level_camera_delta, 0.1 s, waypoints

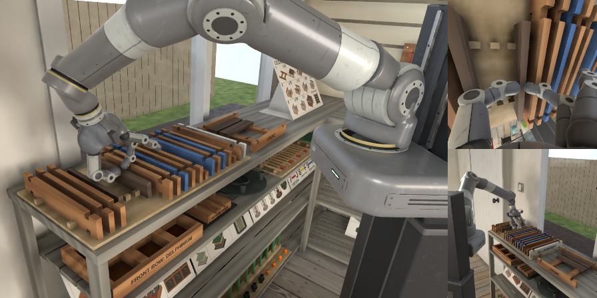R -246 398 756, 24 91 33, 53 -40 74, 7, tips 0 -17 158, 30 111 167, 0 13 160, -30 110 167. Base. Camera 448, 2 39 92, 100 -6 0

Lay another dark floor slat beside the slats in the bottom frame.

R500490500500500500493t500504497i500492505m500490495r500492504 B500500500
